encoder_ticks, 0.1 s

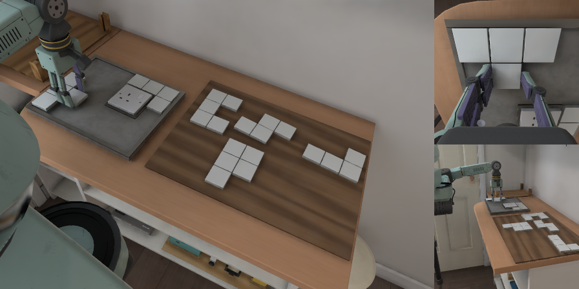R joints -101 103 81 94 76 98 89, 546 415 44, 0 0 -100, 99 11 0, 48. Torso joints 576. Base. Camera 185 -197 644, 57 27 -77, 54 -84 11
900,3220,2965,3118,2918,3164,3057,48,576,0,0,2048

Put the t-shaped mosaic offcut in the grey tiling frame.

899,3216,2969,3122,2922,3159,3055,39,576,0,0,2048
